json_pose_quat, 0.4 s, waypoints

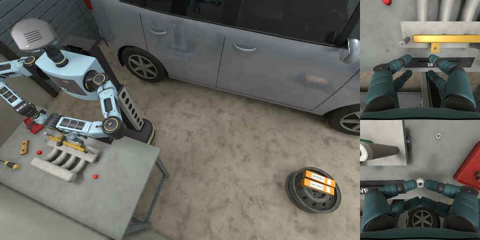R 309 -220 913, 0 0 -100, -2 -100 0, 10, tips 19 -12 108, 19 14 109, -19 7 108, -19 -6 108. L 345 116 1001, 0 0 -100, -2 -100 0, 32, tips 19 24 131, 19 -24 131, -19 -24 131, -19 24 131. Base. Camera 501 870 1950, -42 -21 -88, -33 94 -6
{"right": {"position": [0.309, -0.220, 0.913], "rotation": [0.001, -1.000, 0.009, -0.001], "gripper": 0.010, "thumb": [0.019, -0.012, 0.108], "index": [0.019, 0.014, 0.109], "middle": [-0.019, 0.007, 0.108], "ring": [-0.019, -0.006, 0.108]}, "left": {"position": [0.345, 0.116, 1.001], "rotation": [0.000, 1.000, -0.012, -0.001], "gripper": 0.032, "thumb": [0.019, 0.024, 0.131], "index": [0.019, -0.024, 0.131], "middle": [-0.019, -0.024, 0.131], "ring": [-0.019, 0.024, 0.131]}, "base": [0.000, 0.000, 0.000]}

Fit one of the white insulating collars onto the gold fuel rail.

{"right": {"position": [0.322, -0.125, 0.944], "rotation": [0.001, -1.000, 0.009, 0.000], "gripper": 0.000, "thumb": [0.019, -0.011, 0.108], "index": [0.019, 0.012, 0.107], "middle": [-0.019, 0.005, 0.107], "ring": [-0.019, -0.005, 0.107]}, "left": {"position": [0.345, 0.117, 1.001], "middle": [-0.019, -0.025, 0.132]}}
